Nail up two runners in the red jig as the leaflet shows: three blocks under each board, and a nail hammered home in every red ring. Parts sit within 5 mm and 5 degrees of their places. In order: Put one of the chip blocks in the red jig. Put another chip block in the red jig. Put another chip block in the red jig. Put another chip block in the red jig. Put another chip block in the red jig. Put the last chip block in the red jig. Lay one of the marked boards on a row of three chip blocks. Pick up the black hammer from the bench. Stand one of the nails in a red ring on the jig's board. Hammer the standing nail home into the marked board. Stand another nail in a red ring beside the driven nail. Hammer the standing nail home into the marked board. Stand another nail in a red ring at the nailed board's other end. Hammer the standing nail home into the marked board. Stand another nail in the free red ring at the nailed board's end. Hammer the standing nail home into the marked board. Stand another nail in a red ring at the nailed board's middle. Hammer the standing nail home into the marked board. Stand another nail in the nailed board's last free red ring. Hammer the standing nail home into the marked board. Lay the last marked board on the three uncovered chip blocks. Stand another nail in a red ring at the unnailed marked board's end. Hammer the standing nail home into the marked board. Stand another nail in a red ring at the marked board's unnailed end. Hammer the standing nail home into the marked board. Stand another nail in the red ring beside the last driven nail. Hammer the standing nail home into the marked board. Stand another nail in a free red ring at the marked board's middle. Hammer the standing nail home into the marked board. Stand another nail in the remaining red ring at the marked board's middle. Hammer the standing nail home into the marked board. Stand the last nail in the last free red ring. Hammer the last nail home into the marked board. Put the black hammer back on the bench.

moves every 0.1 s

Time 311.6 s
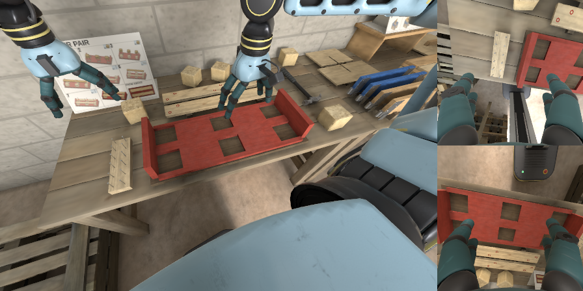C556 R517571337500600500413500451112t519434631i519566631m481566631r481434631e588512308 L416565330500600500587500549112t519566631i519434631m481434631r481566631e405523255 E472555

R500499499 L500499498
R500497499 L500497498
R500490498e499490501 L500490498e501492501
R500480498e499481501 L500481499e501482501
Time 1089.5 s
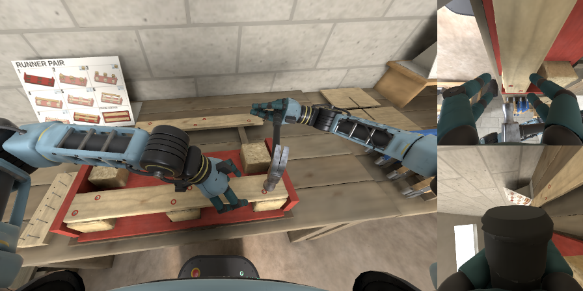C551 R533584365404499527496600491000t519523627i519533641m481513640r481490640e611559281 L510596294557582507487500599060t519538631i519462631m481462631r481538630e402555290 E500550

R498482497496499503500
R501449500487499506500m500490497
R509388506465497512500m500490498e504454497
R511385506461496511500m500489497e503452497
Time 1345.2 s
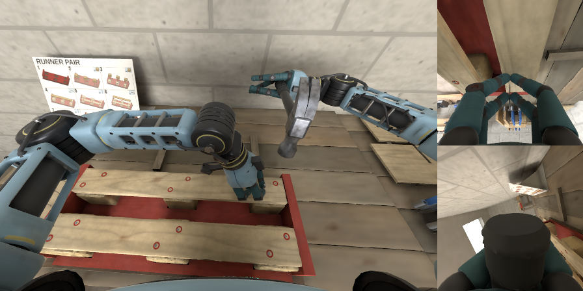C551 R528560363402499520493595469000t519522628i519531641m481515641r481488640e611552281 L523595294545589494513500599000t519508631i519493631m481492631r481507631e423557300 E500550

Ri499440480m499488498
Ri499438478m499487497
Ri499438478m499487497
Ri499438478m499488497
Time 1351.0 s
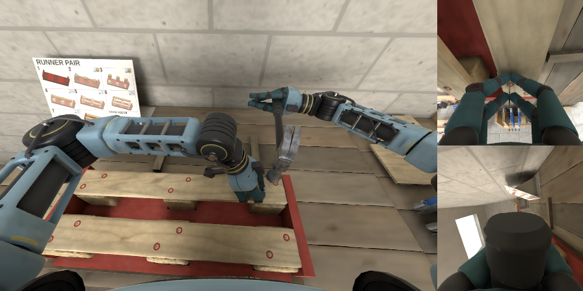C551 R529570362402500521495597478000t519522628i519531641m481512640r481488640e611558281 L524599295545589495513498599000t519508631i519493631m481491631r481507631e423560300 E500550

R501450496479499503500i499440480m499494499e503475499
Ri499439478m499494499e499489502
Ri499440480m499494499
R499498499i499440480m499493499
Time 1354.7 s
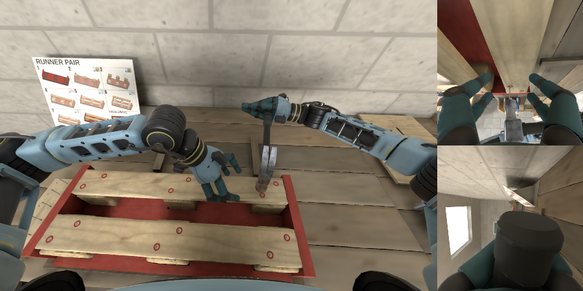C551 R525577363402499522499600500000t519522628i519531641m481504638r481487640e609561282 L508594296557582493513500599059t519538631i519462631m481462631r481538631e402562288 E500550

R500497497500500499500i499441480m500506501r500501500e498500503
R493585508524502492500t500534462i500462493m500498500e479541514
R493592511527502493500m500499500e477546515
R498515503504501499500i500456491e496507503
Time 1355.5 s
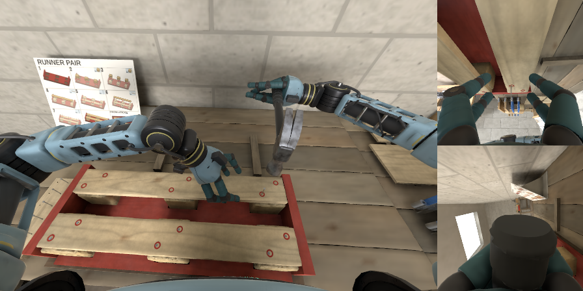C551 R526564362402498521496599488000t519523627i519533641m481517641r481488640e611556282 L508594296557582493513500599059t519538631i519462631m481462631r481538631e402562289 E500550

R492592512527502493500i500460493m500496499e476547515
R498535504507501496500i500457492m500497499e492515505
R506472493483500498500i500452491m500497499e511478495
R509448487474500499500r500501500e517463492
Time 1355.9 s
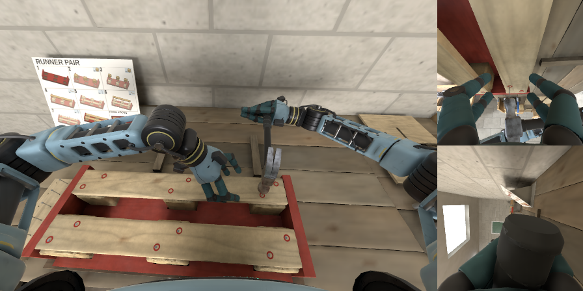C551 R525585364402501521502600504000t519525626i519535641m481511640r481487640e608564283 L508594296557582493513500599059t519538631i519462631m481462631r481538631e402562288 E500550

R508459491479500500500i500447488e511473494
R503481496i500445486m500498500e503488499
Ri500443485m500496500e499495502
Ri500441483m500495500
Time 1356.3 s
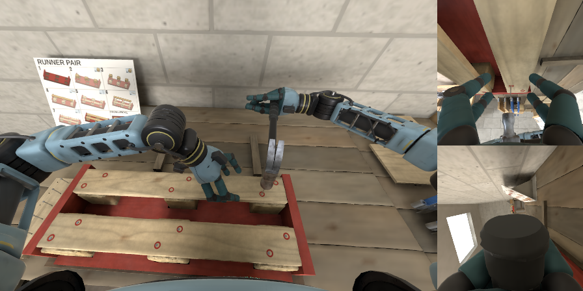C551 R527575363402504521502599489000t519524626i519534641m481519641r481488640e611558282 L508594297557582493513500599059t519538631i519462631m481462631r481538631e402562289 E500550

Ri500439481
Ri500437480m500488498
R499479496493499502500i500437479m500485498
R499440493485499509500i500439480m500485497
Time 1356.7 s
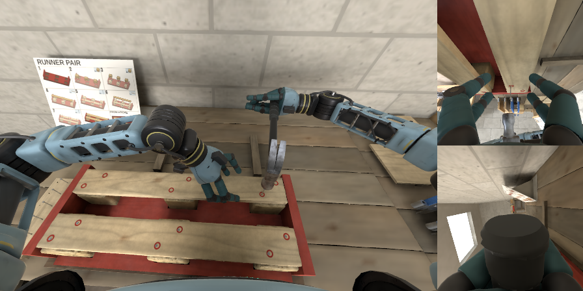C551 R527574363402503521501599490000t519523627i519532641m481518641r481488640e611557282 L508594296557582493513500599059t519538631i519462631m481462631r481538631e402562289 E500550

R496453495492499509500i500437478e503491497
R491537504517501501500i500439480m500486497e487527510
R489604511534503493500i500437478m500489498e473554518
R491596510529503493500i500439480m500489497e475547516
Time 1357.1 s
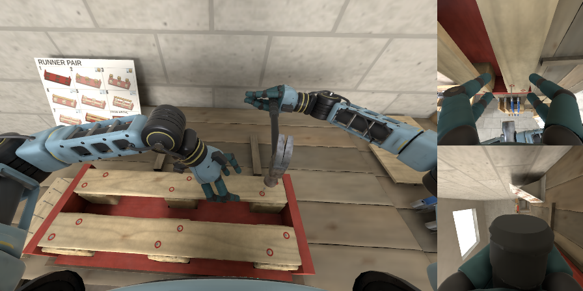C551 R526578364402497521497600504000t519523627i519532641m481508639r481488640e608563284 L508594297557582493513499599059t519538631i519462631m481462631r481538631e402562290 E500550

R498515501503501499500i500437478m500491498e497506501
R506413488470498506500i500439480m500502501e520455490
R507403485469498507500i500437478m500508502e521453489
R500496496498500500500i500456490m500501500e498500503
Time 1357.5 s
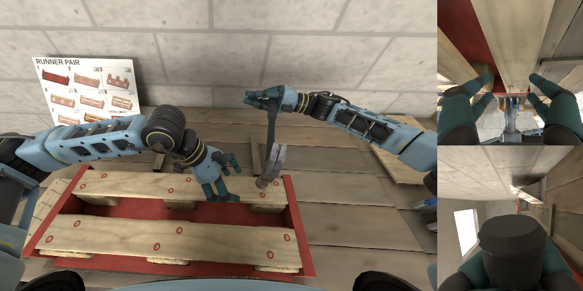C551 R526566363402495521493599492000t519522628i519531641m481513640r481487640e611557281 L508594296557582493513500599059t519538631i519462631m481462631r481538631e402562289 E500550

R493585507524502492500i500464494e477542514
R492593511527502492500m500501500e475545515
R498516503504501499500i500457492m500497499e496507503
R505412489471498506500m500500499e520455490
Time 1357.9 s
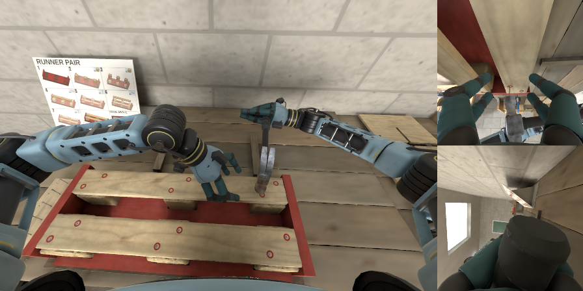C551 R525588365402496521499599511000t519525626i519536641m481510640r481486640e606567284 L508594296557582493513500599059t519538631i519462631m481462631r481538631e402562288 E500550

R507402485469498507500i500450490r500501500e522452488
R500497496501500499500i500450490r500501500e498500502 Le501497501
R493585508525502493500i500460494m500496500e476543514
R493593511527502493500m500495500e474546516
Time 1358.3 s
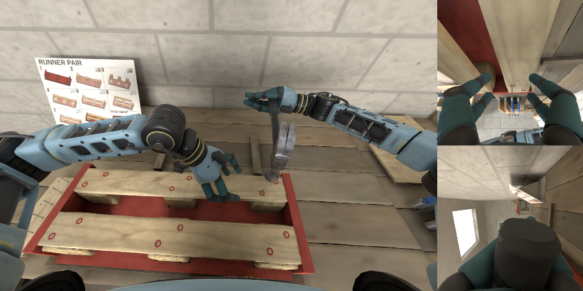C551 R526578365402497521497600504000t519525626i519536641m481512639r481488640e608563285 L508594297557582493513499599059t519538631i519462631m481462631r481538631e402562291 E500550

R499516502503501499500i500454492m500498500e497507501
R506412488471498506500e521457489
R507401484469498506500i500448489r500501500e523453487
R499497496501500499500i500445488r500501500e498499503
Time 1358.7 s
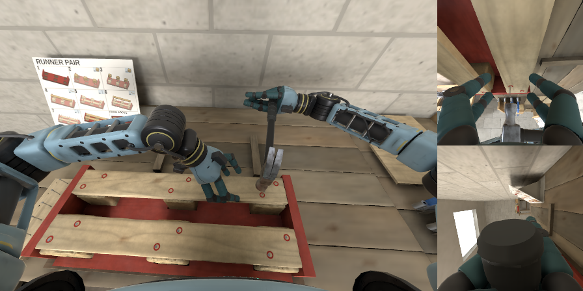C551 R526568363402496521494599492000t519524626i519535641m481518641r481487640e611558282 L508594296557582493513500599059t519538631i519462631m481462631r481538631e402561289 E500550

R492585508525502493500i500462495m500496500e475542516
R492592512527502493500i500456493m500496499e474546515
R499515503503501499500i500453491m500498500e496509502
R506412488471499506500i500450490e522455489
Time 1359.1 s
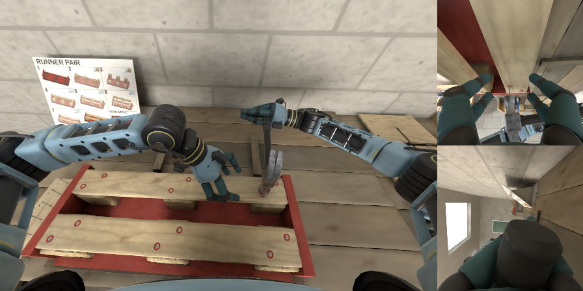C551 R525589365402497521499599511000t519525626i519535641m481511640r481487640e605568284 L508594296557582493513500599059t519538631i519462631m481462631r481538631e402561288 E500550

R507401484470498507500i500448488r500501500e523451488
R499497496501501500500i500446487m500501500e498501503
R493584508525502493500i500459494m500494499e475543515
R493593512526502493500i500457492m500496499e473547516
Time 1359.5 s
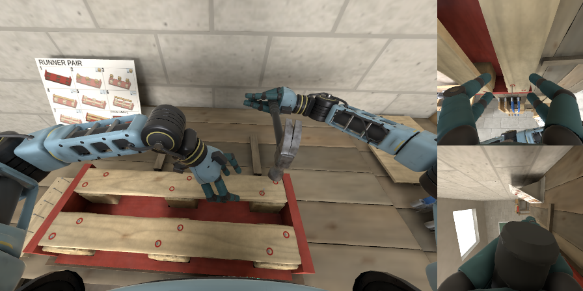C551 R526579365402496521497600504000t519524626i519535641m481513640r481488640e608563286 L508594297557582493513499599059t519538631i519462631m481462631r481538631e402562291 E500550

R498516503503501499500i500454491e495508504
R505413488471499506500i500451490e522456489
R506401484470498506500i500447488e524451487
R500497495501500499500i500445487e499501501
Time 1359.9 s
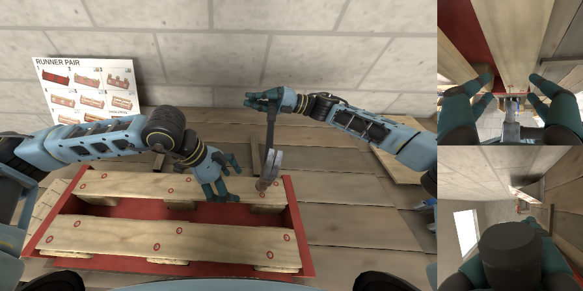C551 R526568363402496521494599492000t519524626i519535641m481518641r481487640e610558282 L508594296557582493513500599059t519538631i519462631m481462631r481538631e402561289 E500550

R493585508525502493500i500462495m500492499e475542515
R493593512526502493500i500456492e473546516
R498515503503501499500i500453491e495508504
R505412488471498506500i500449490e522456488
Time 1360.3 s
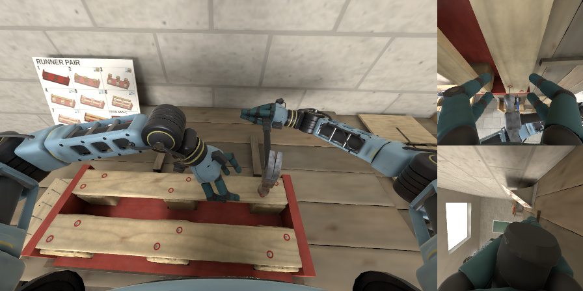C551 R525589366402496521499599511000t519525626i519536641m481510640r481486640e604568284 L508594296557582493513500599059t519538631i519462631m481462631r481538631e402561288 E500550

R506401484470498506500t500530465i500447488r500501500e524452487
R500497496501501499500i500447489m500499500r500501500e499499502
R493585508525503493500i500459493m500496499e475543516
R493593512527502493500i500456492m500496499e473546515
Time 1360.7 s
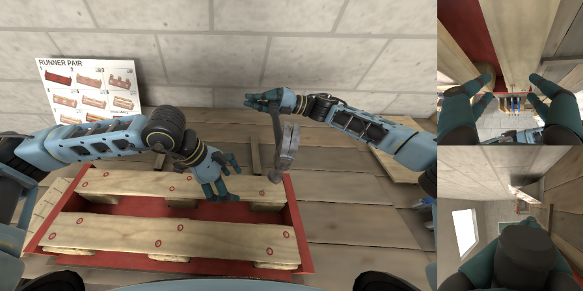C551 R526580366402497521497600504000t519524626i519535641m481512640r481488640e607564286 L508594297557582493513499599059t519538631i519462631m481462631r481538631e402562291 E500550

R498515503503501499500i500453491m500498500e495509504
R505412488471498506500i500449490e522456489
R506401484470498507500r500501500e524452487
R500497495501500499500i500444487e499501501
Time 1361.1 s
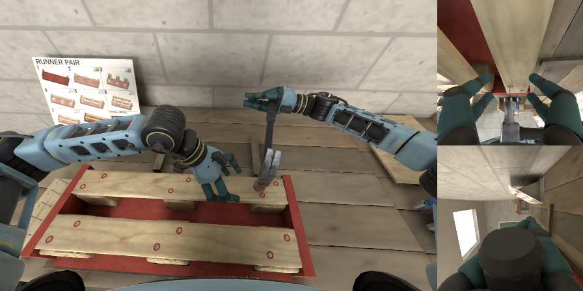C551 R526568363402496521494600492000t519524626i519535641m481519641r481488640e610558282 L508594296557582493513500599059t519538631i519462631m481462631r481538631e402561289 E500550

R493585508525502493500t500531465i500462495m500490498e474542516
R493593512526502493500i500460494m500496499e473546515
R498536504507502497500i500457493e492514504
R506474491483500498500i500453492e514478493
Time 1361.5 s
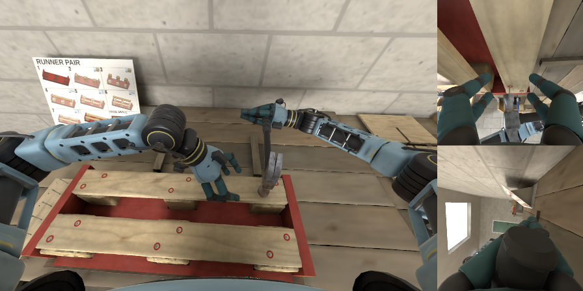C551 R525591366402497521499599512000t519526625i519537641m481510639r481486640e604568285 L508594296557582493513500599059t519538631i519462631m481462631r481538631e402561288 E500550

R509450485474500499500i500449490r500501500e521466489
R507460489479500499500i500447489r500501500e514472493
R503482495489500500500i500444487m500498500e505488497
R500496500i500442485m500493499e499496502
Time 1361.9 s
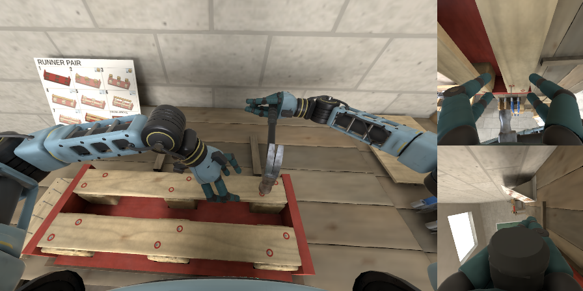C551 R528578363402503521501600490000t519525626i519535641m481516640r481487640e610559283 L508594297557582493513500599059t519538631i519462631m481462631r481538631e402561290 E500550

Ri500440484e498500502
Ri500438482m500489498e498498503
Ri500437480m500489498
Ri500437479m500489498
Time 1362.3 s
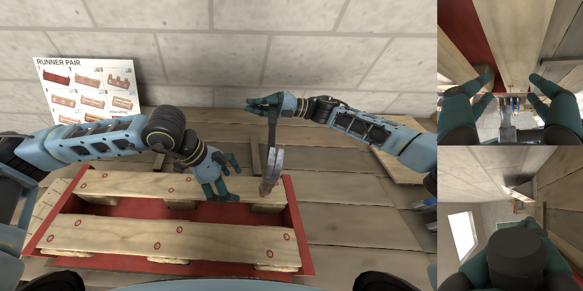C551 R528578363402502521500600492000t519523627i519533641m481515640r481488640e610560282 L508594296557582493513500599059t519538631i519462631m481462631r481538631e402561289 E500550

Rt500532464i500436478m500489498
R499478499491500503500
R500436497484500509500t500533463i500439480m500492499e505480498
R498448500491500510500i500437478m500491499e501486502
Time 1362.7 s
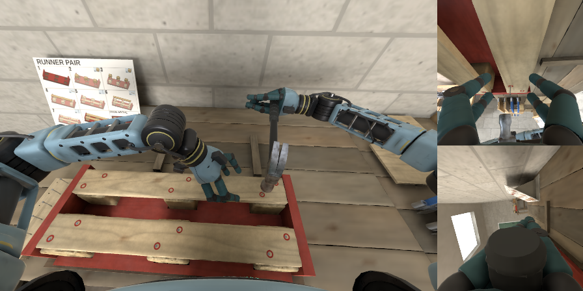C551 R528575363402500521498599490000t519523627i519532641m481515640r481488640e611558282 L508594296557582493513500599059t519538631i519462631m481462631r481538631e402561289 E500550

R493533508517501501500m500489498e482526515
R490602513534502493500i500439480m500487497e467553521
R492596511529503493500t500533464i500437478m500490497e471548516
R498515501503502499500m500493498e496507503
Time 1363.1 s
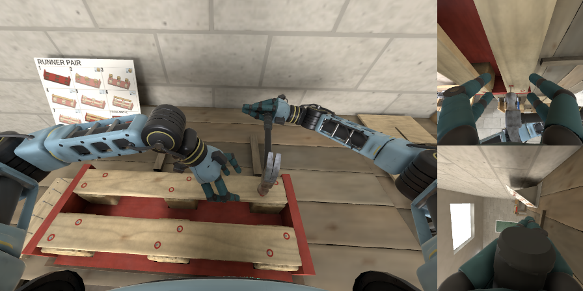C551 R526585367402494520496599510000t519523627i519532641m481507639r481488640e603569287 L508594297557582493513500599059t519538631i519462631m481462631r481538631e402561290 E500550

R505413488470499506500t500533463i500439480m500502501e525456487
R507402486469498506500t500532465m500507502e526452486
R500497497500501500500i500438478e499500502
R493584507525503493500t500533463i500440480e474542515
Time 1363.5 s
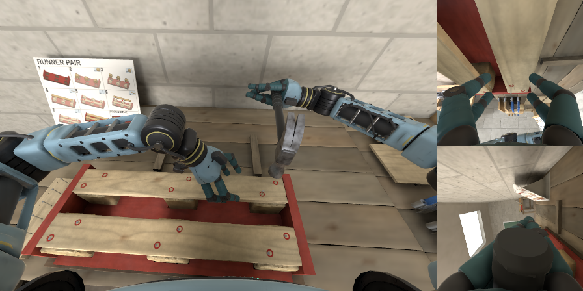C551 R527568365402494521492599493000t519522627i519532641m481512640r481487640e610559284 L508593297557582493513499599059t519538631i519462631m481462631r481538631e402561290 E500550

R492592511527503493500t500533464i500438478m500499500e472545515
R498516502504501498500i500440480m500498499e495508504
R505412489471498506500t500533463i500438478m500500499e524456488
R507401484470498506500i500439480r500501500e526454487
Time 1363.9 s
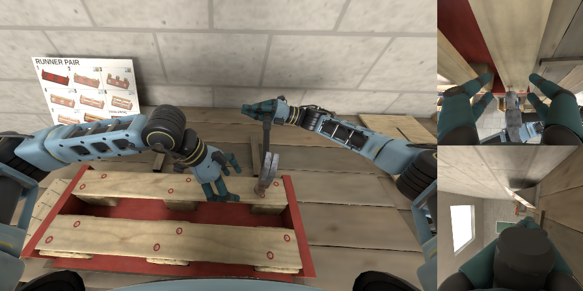C551 R526581366402494521494600502000t519522627i519532641m481511640r481487640e606564284 L508594296557582493513500599059t519538631i519462631m481462631r481538631e402561288 E500550

R500496495501500499500i500438478e499501501
R493584507525502493500i500440480m500490499e473542515
R493593512526502493500i500438478m500497500e470546517
R498516503503501499500i500440480e495507504
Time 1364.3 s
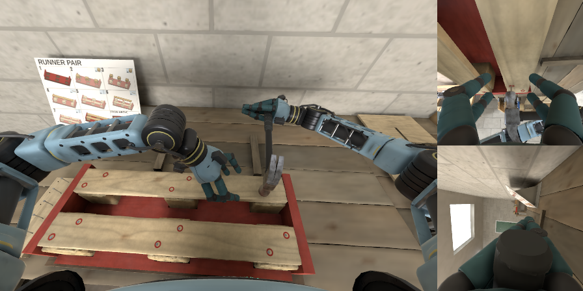C551 R526589367402494521496599513000t519522627i519532641m481509639r481487640e603569287 L508594297557582493513500599059t519538631i519462631m481462631r481538631e402561289 E500550

R505412489471499506500i500438478e525456487
R506401484470498507500e527452485
R500496495501500499500m500499500e498501503
R493585507525502493500i500441481m500492499e472542517
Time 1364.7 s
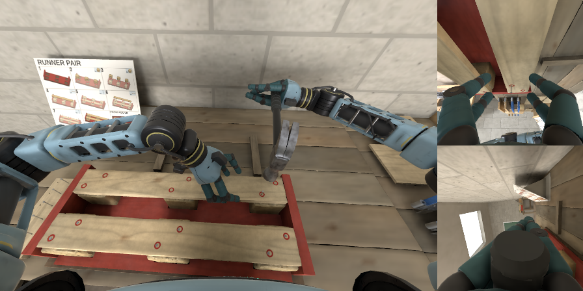C551 R527569365402494521492599494000t519522627i519531641m481513640r481487640e609559285 L508594297557582493513499599059t519538631i519462631m481462631r481538631e402562290 E500550

R493593512527502493500e470546516
R498515503503501499500i500438478m500499500e495508504
R506412489471499506500e525457488
R506401485470499506500r500501500e527451487
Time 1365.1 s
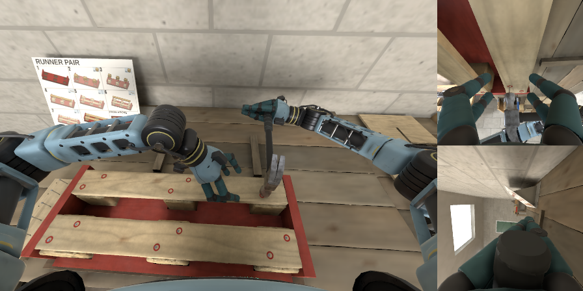C551 R526581366402494520494600503000t519522627i519532641m481512640r481487640e606564284 L508594296557582493513500599059t519538631i519462631m481462631r481538631e402561288 E500550

R499497497501501499500m500499500r500501500e498501503
R493584508525502493500t500534462i500446484m500494499e472541516
R493593511526502493500m500495499e470546517
R498516502503501499500i500441481m500498499e496507502
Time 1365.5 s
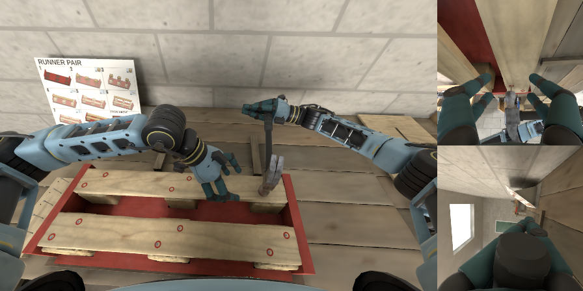C551 R526585368402494521496599510000t519523627i519532641m481512640r481488640e603569288 L508594297557582493513499599059t519538631i519462631m481462631r481538631e402562290 E500550

R505413489471499506500e525458487
R506401484470498507500i500437478r500501500e527452486
R500496496502501500500i500439480m500498500e499499502
R493584508525502493500m500495500e472541516
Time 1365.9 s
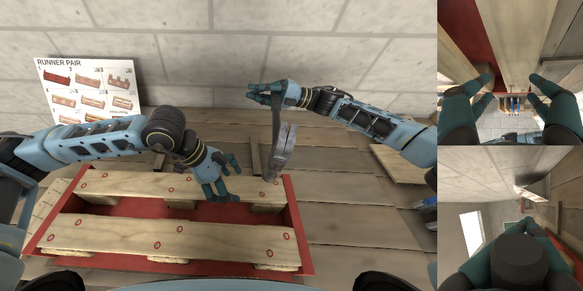C551 R527568366402493521492599494000t519522627i519532641m481513640r481488640e609559285 L508593297557582493513499599059t519538631i519462631m481462631r481538631e402562290 E500550

R493593512527502493500i500438478m500497500e469547517
R498516503503500499500i500440480e494509503
R505413489471498506500e524456489
R506401484470498506500i500438478r500501500e527451487
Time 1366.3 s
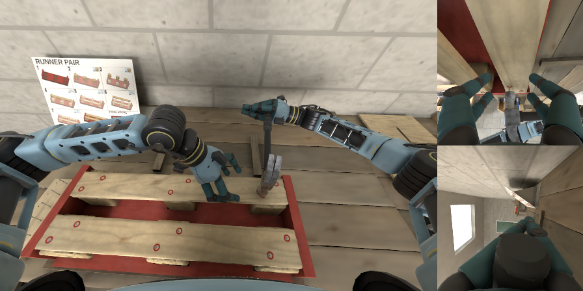C551 R526581367402494520494600503000t519522627i519532641m481512640r481487640e605564285 L508594296557582493513500599059t519538631i519462631m481462631r481538631e402561288 E500550

R500497496501501499500i500440480r500501500e499499502
R493585508525503493500i500445484m500491498e472543515
R493594512527503493500e470547516
R498517503503501499500i500443483m500499500e495509502
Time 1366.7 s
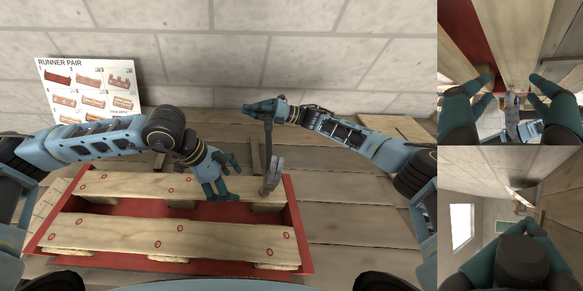C551 R526589368402493520496599514000t519523627i519532641m481510639r481488640e602569287 L508594297557582493513500599059t519538631i519462631m481462631r481538631e402561289 E500550

R505413489471498506500i500438479e525458487
R507401484470498506500i500437478r500501500e527453487
R500496496501500499500m500499500r500501500e498500503
R493584508525502493500m500494499e471542516
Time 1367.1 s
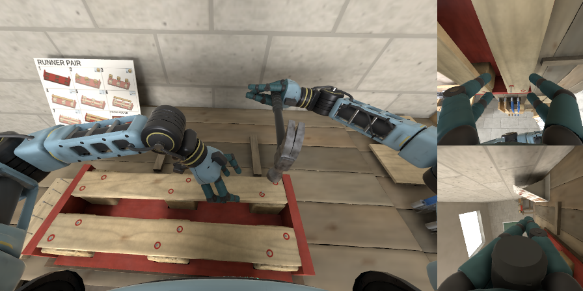C551 R527569366402494521493600494000t519522628i519531641m481514640r481487640e609559285 L508594297557582493513499599059t519538631i519462631m481462631r481538631e402562290 E500550

R493593512527502493500m500497499e469546517
R498516503504501499500m500498499e495508503
R505413489471499506500e526457487
R507401484470499507500r500501500e528453486
